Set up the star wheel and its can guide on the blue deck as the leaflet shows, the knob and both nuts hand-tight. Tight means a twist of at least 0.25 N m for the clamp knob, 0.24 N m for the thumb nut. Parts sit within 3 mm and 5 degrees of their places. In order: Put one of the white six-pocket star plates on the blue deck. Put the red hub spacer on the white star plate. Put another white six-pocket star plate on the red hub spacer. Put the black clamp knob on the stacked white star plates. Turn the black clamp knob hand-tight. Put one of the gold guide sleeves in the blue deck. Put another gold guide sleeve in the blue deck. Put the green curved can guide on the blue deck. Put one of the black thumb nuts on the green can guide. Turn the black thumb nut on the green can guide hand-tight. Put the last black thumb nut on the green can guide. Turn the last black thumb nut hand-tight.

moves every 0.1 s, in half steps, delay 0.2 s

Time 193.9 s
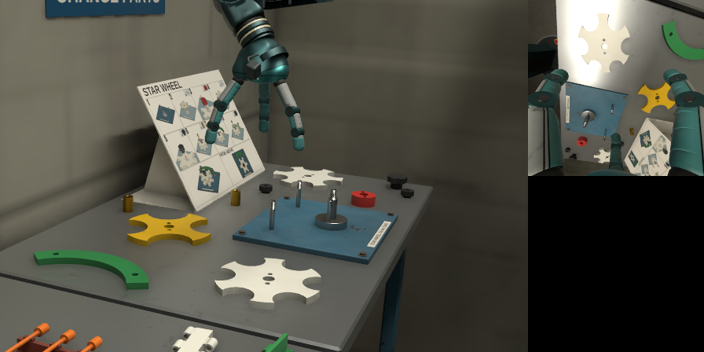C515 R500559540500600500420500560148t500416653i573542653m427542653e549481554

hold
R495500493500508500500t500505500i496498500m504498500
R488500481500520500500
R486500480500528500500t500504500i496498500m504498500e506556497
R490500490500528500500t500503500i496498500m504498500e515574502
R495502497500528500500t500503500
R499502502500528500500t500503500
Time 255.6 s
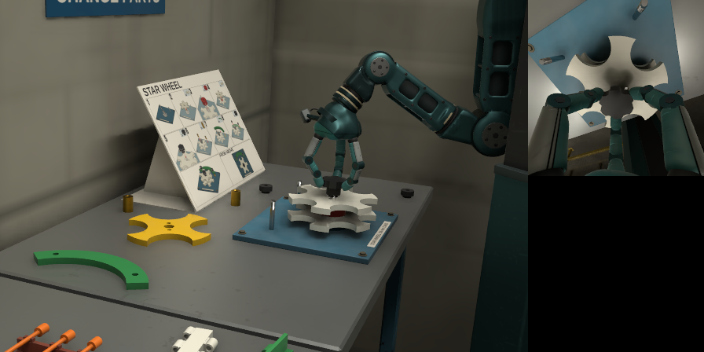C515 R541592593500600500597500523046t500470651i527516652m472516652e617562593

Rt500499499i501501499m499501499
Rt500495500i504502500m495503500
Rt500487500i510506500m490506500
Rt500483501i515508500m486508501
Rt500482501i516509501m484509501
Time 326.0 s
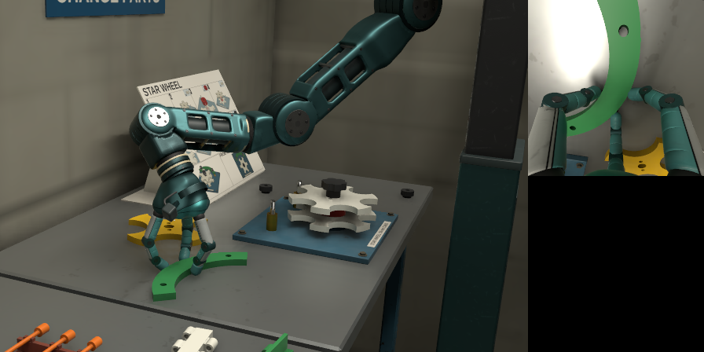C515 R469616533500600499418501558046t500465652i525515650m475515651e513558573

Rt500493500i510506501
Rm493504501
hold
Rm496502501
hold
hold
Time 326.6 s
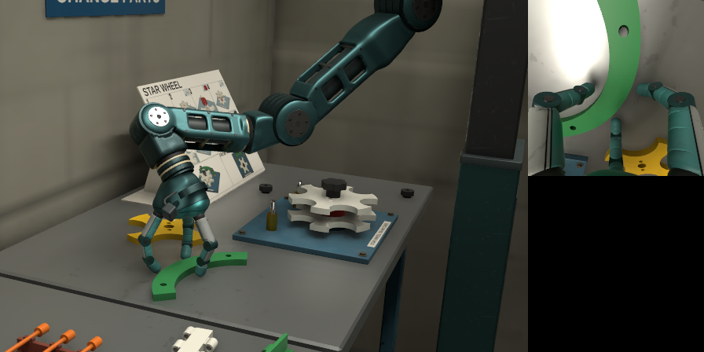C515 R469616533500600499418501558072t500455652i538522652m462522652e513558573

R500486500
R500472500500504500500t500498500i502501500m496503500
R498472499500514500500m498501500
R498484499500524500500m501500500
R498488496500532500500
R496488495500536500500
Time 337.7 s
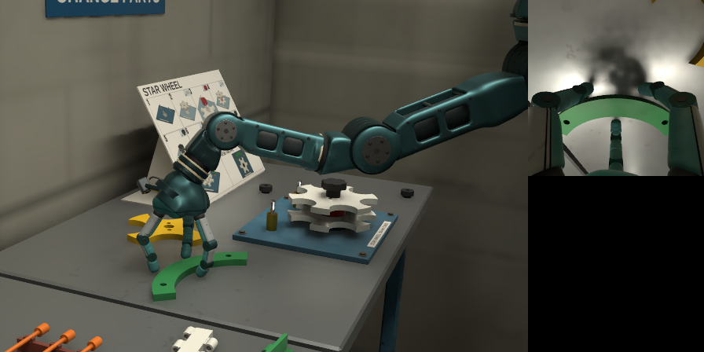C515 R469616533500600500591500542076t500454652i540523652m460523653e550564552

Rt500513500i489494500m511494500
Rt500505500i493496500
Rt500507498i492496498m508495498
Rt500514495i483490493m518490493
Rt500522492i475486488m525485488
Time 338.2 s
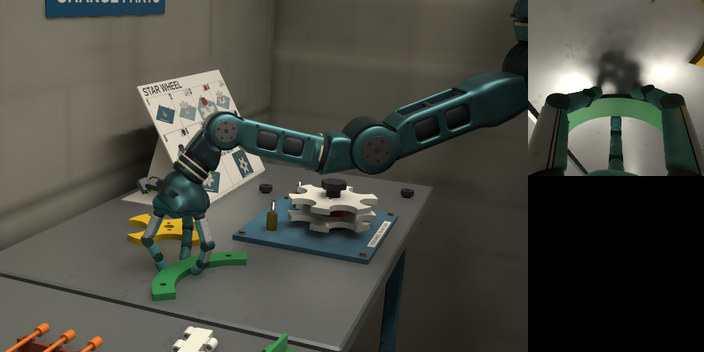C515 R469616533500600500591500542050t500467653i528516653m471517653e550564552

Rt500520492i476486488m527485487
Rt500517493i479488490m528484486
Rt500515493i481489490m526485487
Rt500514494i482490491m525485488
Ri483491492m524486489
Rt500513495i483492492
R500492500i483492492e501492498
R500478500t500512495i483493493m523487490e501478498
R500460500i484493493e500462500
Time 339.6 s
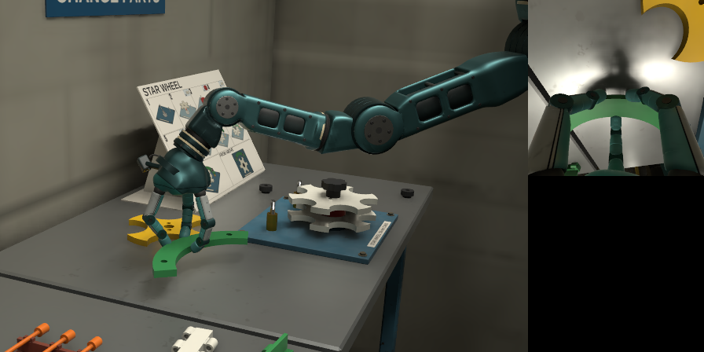C515 R469604533500600500591500542039t500475651i522513650m472516652e550555552

R500456500t499512495i482495492m525486487e500454500
R500454500i482495492e498454499
R502458501i481495492m524486488e500456500
R502470501t499513495i481495492e500460500
R500488500t499513495i481495492m525486488e500478500
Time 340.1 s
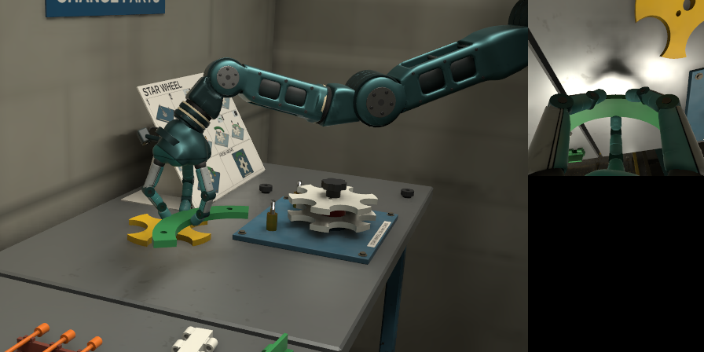C515 R469593533500600500591500542039t500474651i522513650m472516652e550543552

Rt499513495i481496492
Rt499512495i481496492
Rt499512495i482496492m524486488
Ri482497493m524486489
R504498505t499511496i482497493
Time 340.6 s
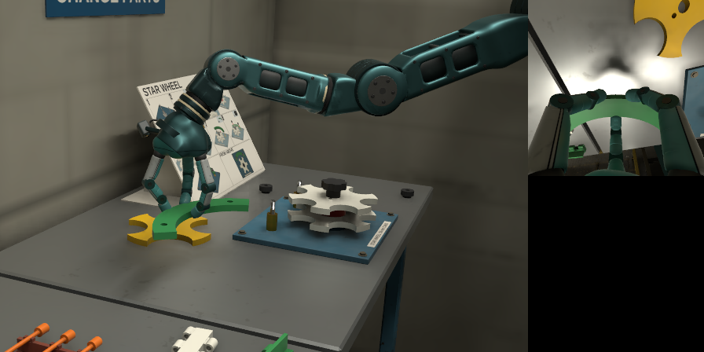C515 R469590533500600500591500542039t500474651i522513650m472516652e550538552

R511498518500498500500t499511495i482497493
R520500537500496500500t499511495i482498493
R530500556500494500500t499511496i483498494
R538500572501494498500t499511496i482498493m524486488
R544500585501492498500t499512496i481498493m526485487
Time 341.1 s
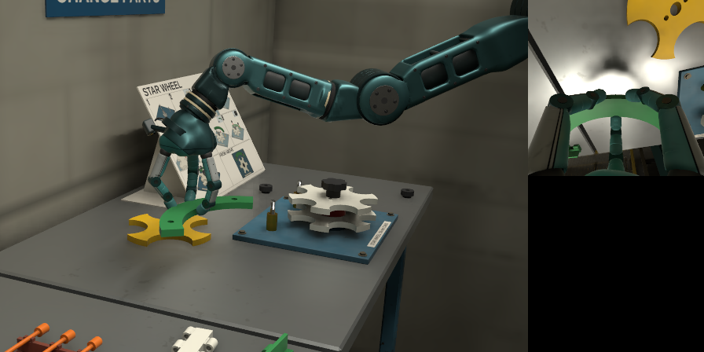C515 R472590538500600500590500543039t500474651i522513650m472516652e552542554

R548502594498490499500t499512495i482498493m525486488
R552502599498490499500t499511495i482498493
R552502599501490498500t499510496i483499494m523487489
R551502598501490498500t499510496i484500494
R551504598501490498500t499510497i484500495
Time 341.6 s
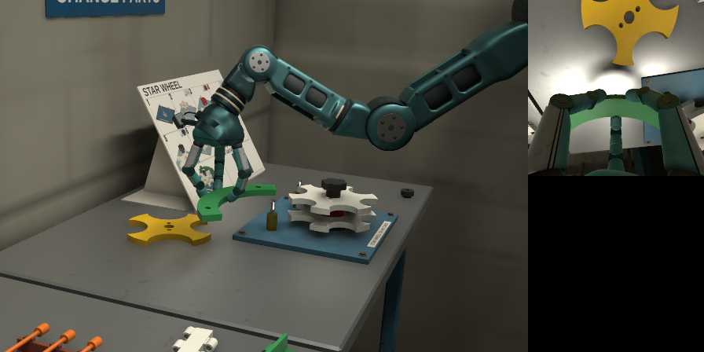C515 R484590561499600500586501550039t500474651i522513650m472516652e560556567

R551504598499492497500t499510496i483500494
R552504596499492497500t499510496i483500494m524486488
R552504596501490498500t499509496i484501495m523487489
R552506596501490498500t499509496i484501495
R547508591500492500500t499509496i485501495m522487489
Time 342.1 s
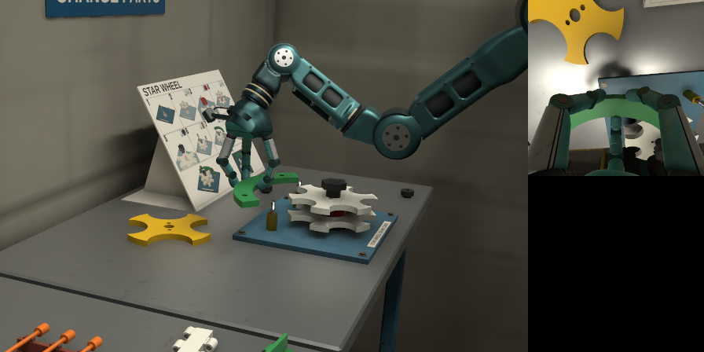C515 R497591586500600500582500557039t500474651i522513651m472516652e568563580

R543510579500492500500t499509496i484501495m524486488
R529510555t499510496i483500494m527485486
R518508533t499512496i481499493m529483484
R508508514499498497500t499513495i480499492
R502506504t499512495i480499492m527485485
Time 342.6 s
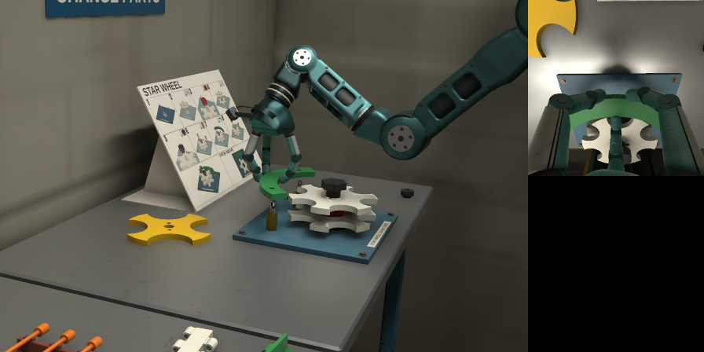C515 R507594605499600500578500563039t500474651i522513651m472516652e575566590

Rt499512495i481500493m526485486
Rt499511496i482501494m526485487
Rt499511496i482501494
Rt499511496i482501494
Rt499511496i482501494
Rt499511496i482501494m525486487
Rt499511496i483501494
Rt499510496i483501495
R500500500t499510496i483501495
R500504500t499510496i483501495
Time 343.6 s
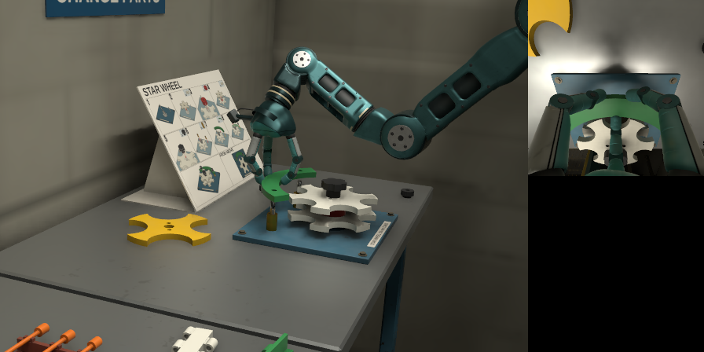C515 R508595606500600500577500563039t500474651i522513650m472516652e575566591

R500508500500502500500t499510496i482501494
R502510501t499510496i483501494
R502510501t499510496i483501494
R500510500t499510496i483501494
R500508500t499511496i483501494
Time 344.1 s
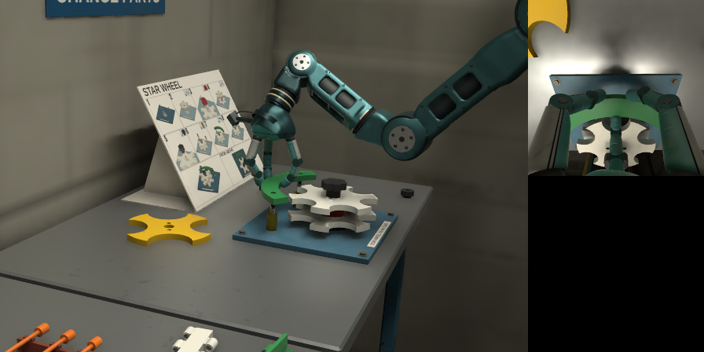C515 R508597606500600500578500563039t500474651i522513650m473516652e576566591

R500508500t499511496i482501494
R500510500t499511496i482501495
R500510500t499511496i482501495
R500508500t499511496i482501495
Rt499510496i483501494
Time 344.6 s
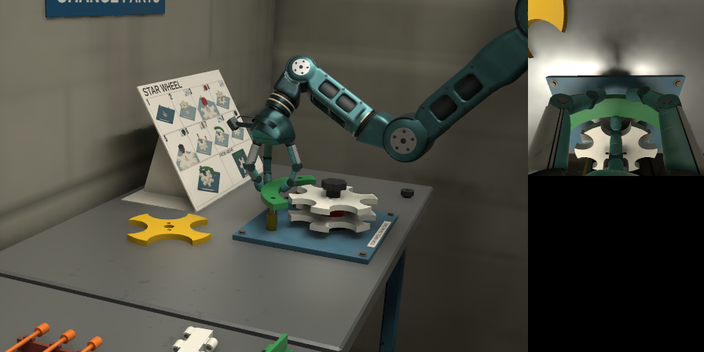C515 R508599606500600500578500563039t500474651i522513651m473516652e576567591

Rt499510496i483501494
Rt499509496i484501495m524487488
Rt499509496i484501495
R500500500t499510496i484501495
R500508500t499511496i483500494m526485486
R500514500t499512495i481500493m528484484
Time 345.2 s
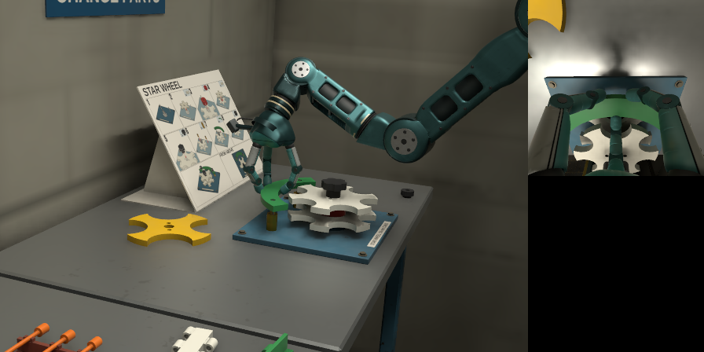C515 R508600606500600500578500563039t500474651i522513651m472516652e577567591

R500518500t499512495i481500493m527485485
R500518500t499512496i481500494m526485486
R502516501t499512496i481500494m527485486
R500510500t499512495i480500493m528484485
Rt499512495i481500493m527485485
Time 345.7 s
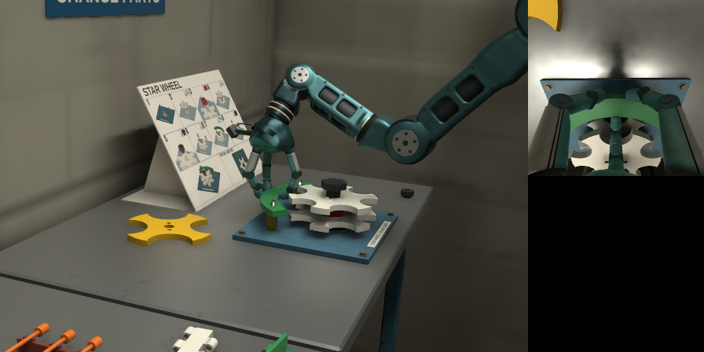C515 R508604606500600500578500563039t500474651i522513651m473516651e577568590

Rt499511496i482501494m526486487
Rt499510496i482501494m525486487
Rt499510496i483501494
R500502500t499507497i489498496m518490492
Rt500502499i496500499m506497498
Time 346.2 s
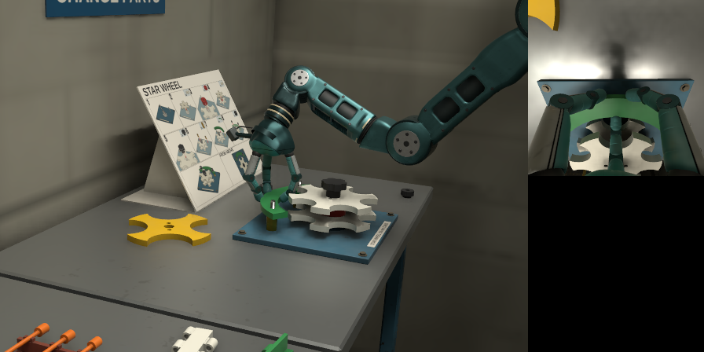C515 R508605606500600500578500563039t500474651i522513651m473516651e578568590

Rt500499500i501500500m500500501
Rt500499500i501501500m499500500
Rt500498500i501501500m499501500
Rt500498500i502501500m499501500
Rt500492500i507504500m495503500
Rt500490501i510506501m493504500
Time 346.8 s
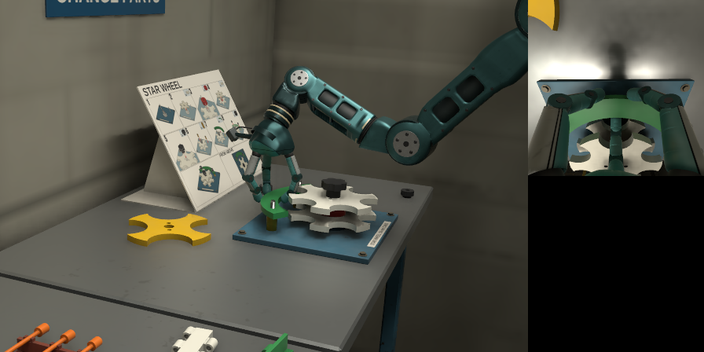C515 R508605606501600500578500563044t500472651i524514651m470517652e578568590

Rm495503500
Ri504502501m499500500
Rm502499501
hold
Rt500499500m501499500
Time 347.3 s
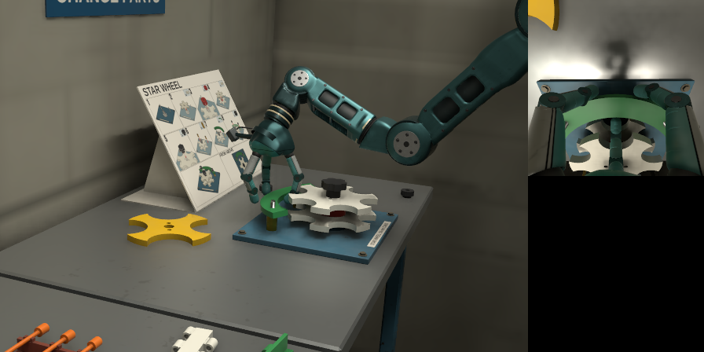C515 R508605606500600500578500563063t500462652i534520652m464521652e578568590

hold
hold
R500480500
R500460500
R500448504
R501452510500504500500t500502500i498499500m502499500
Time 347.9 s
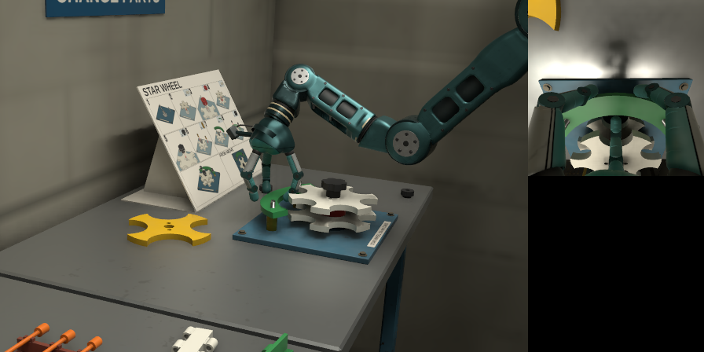C515 R508604606500600500578500563062t500461652i534520652m466520652e578568590

R500466532500514500500t500504500i496498500m504498500
R499486555500526500500t500504500
R498502572500534500500i497498500m503498500
R498508581500538500500t500509497i488493496m512493496
R499512582500538500500t500502499i497498499m503498499
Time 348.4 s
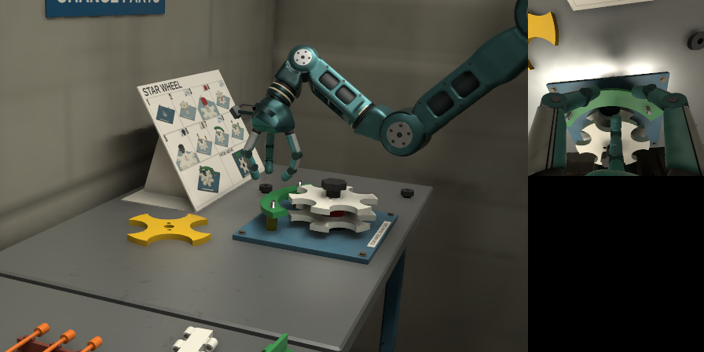C515 R508594614500600500585500552054t500465652i530518652m469518652e575565594

R499512582502538501500t500499501i503501501m498501501
R499514582502538501500t500496502
R498516581502538501500
R497518583502538501500
R499520582502538501500
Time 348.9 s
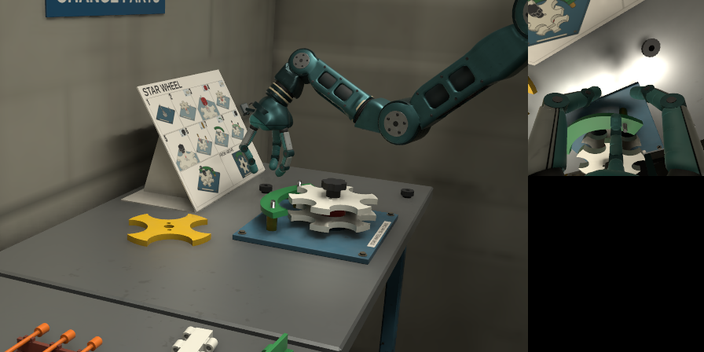C515 R508597636500600500598500520050t500466652i529517652m471516652e576561602

R500520578502536501500
R498520568502532501500
R498518552502524501500
R499514534502514501500
R499510518502508501500
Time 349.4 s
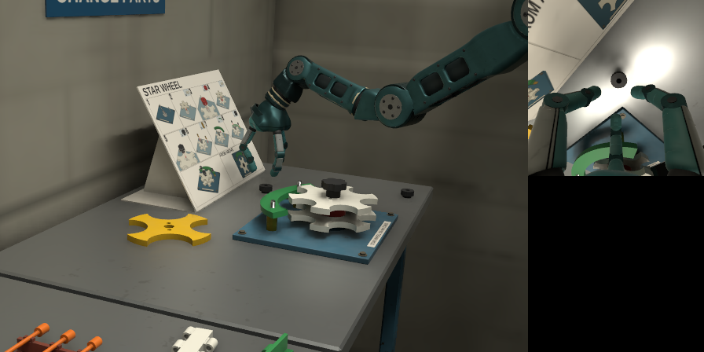C515 R507603655500600500599500489052t500466652i530517652m471517652e575554610

R499506506
hold
hold
hold
hold
hold
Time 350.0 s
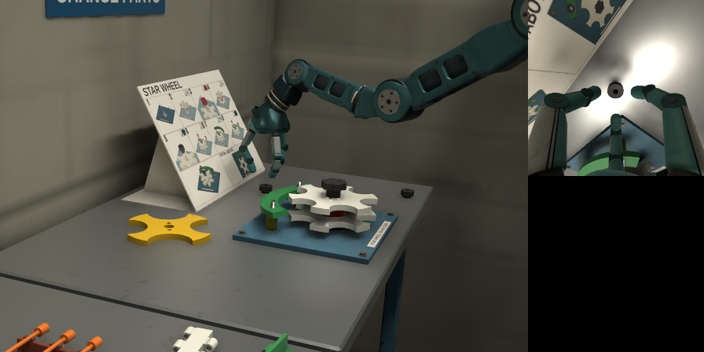C515 R507605659500600500599500484052t500466652i530517652m471517652e574552612

R501514498
R501528498498498499500
R501540498
R499540502
R500534500
R500522500
R500514500
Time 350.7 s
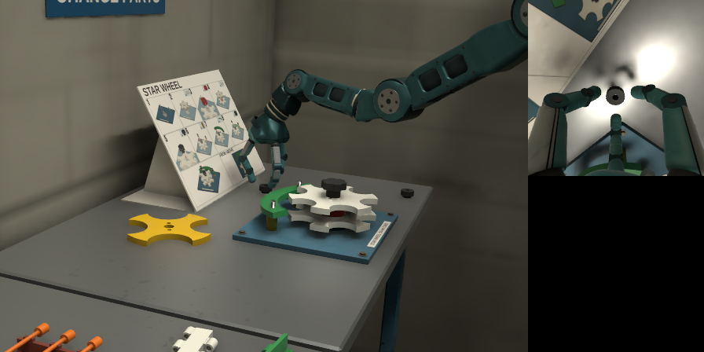C515 R507612658500600500599500485052t500466652i530517652m471517652e574551612

R500508500
hold
R500502500
Rt500503500i498499500m502499500
Rt500505500i496498500m504498500
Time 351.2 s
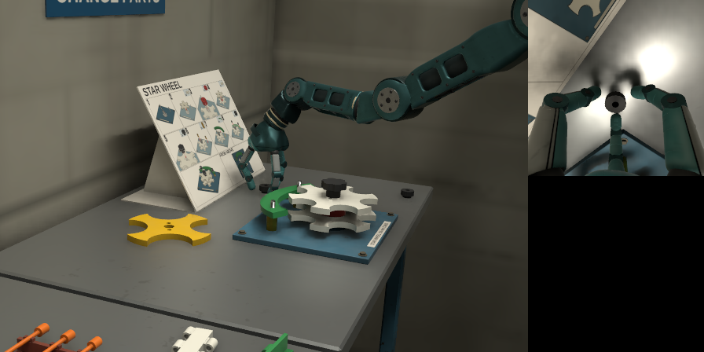C515 R507615658500600500599500485052t500466652i530517652m471517652e574551613

Rt500505500
Rt500505500i496498500m504498500
Rt500505500i496498500m504498500
Rt500505500i496498500m504498500
Rt500505500i496498500m504498500
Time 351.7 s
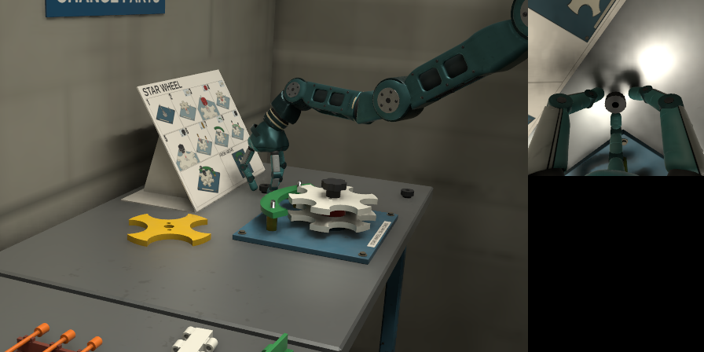C515 R507616658500600500599500485043t500471652i526515652m474515652e574551613

Rt500505500i496498500m504498500
Rt500505500i496498500m504498500
Rt500505500i496498500m504498500
Rt500501499i499499499m502499499
R500500500t500509496i489494495m511493495
